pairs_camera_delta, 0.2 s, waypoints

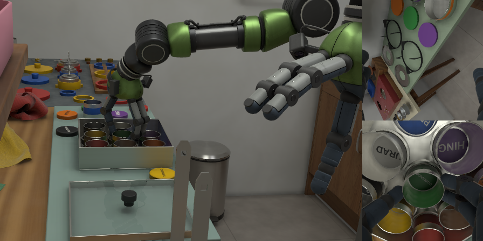R -136 29 1195, -7 95 30, 83 22 -52, 44, tips 0 -31 145, 12 30 147, -12 30 147. L 117 25 517, -59 78 -21, 52 56 64, 126, tips 0 75 145, 12 -74 147, -12 -74 147. Base. Camera 457, 7 -95 -30

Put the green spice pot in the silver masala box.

R: position x=+1 y=+0 z=+0 grip=-14 thumb thumb_x=+0 thumb_y=-1 thumb_z=+0 index index_x=+0 index_y=-1 index_z=+0 middle middle_x=+0 middle_y=-1 middle_z=+0 | L: position x=+0 y=+0 z=+0 | base forward=+0 left=+0 turn_left=+0.0
